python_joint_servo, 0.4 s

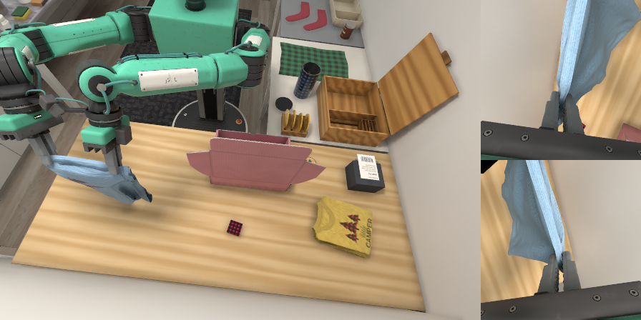R joints 107 35 -76 75 -97 86 -47, 777 -217 368, 53 15 -83, 85 -9 53, 7. L joints 116 0 -90 53 84 -86 -37, 779 -56 366, 53 0 -85, -85 0 -53, 7. Torso joints 515. Base. Camera 982 240 888, -46 1 -89, -11 99 7
right.servo_j([1.874, 0.606, -1.318, 1.309, -1.698, 1.499, -0.816])
right.gripper.move(0.007)
left.servo_j([2.018, -0.002, -1.564, 0.921, 1.467, -1.499, -0.643])
left.gripper.move(0.007)
torso.move(0.515)
base.move(0.000, 0.000, 0.000)

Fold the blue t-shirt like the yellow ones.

right.gripper.move(0.008)
left.gripper.move(0.008)
